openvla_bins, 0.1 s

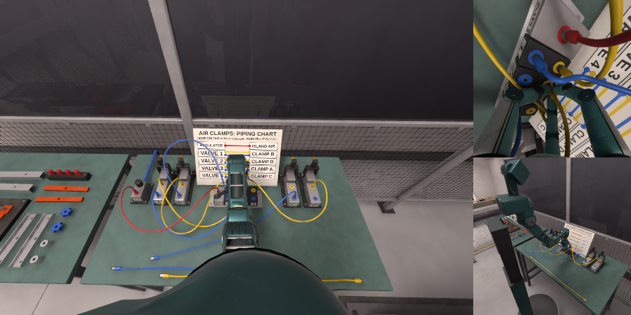R 1 143 898, 1 23 97, 1 -97 23, 8, tips 0 -12 151, 10 6 152, -11 6 152. Base. Head 13 51. Camera 869, 0 -63 -78

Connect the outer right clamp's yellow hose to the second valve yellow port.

128 125 122 137 130 129 47 128 126 128 129 129 129 127 128 128 128 128 128 128 128
